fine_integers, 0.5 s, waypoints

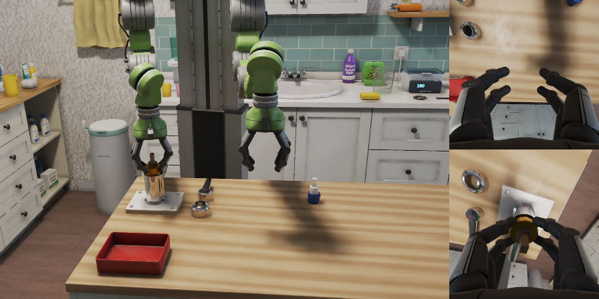R 484 25 126, 0 0 -100, 49 -87 1, 27, tips 19 -21 146, 18 22 146, -18 24 146, -18 -24 146. L 547 367 199, 0 0 -100, -20 98 0, 49, tips 18 33 147, 18 -33 147, -18 -33 147, -18 33 147. Base. Camera 1562 591 633, -89 -29 -36, -30 95 -2
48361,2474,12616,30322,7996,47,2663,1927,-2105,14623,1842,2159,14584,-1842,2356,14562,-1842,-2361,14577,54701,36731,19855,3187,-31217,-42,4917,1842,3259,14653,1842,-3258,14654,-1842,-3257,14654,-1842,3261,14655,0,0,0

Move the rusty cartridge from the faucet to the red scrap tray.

48371,2438,13190,26139,17355,35,1146,1733,-924,14208,2042,410,13984,-1642,510,13912,-1642,-512,13977,54707,36729,19855,3185,-31212,-53,4956,1842,3281,14657,1842,-3343,14654,-1842,-3342,14654,-1842,3346,14654,-17,-5,-2
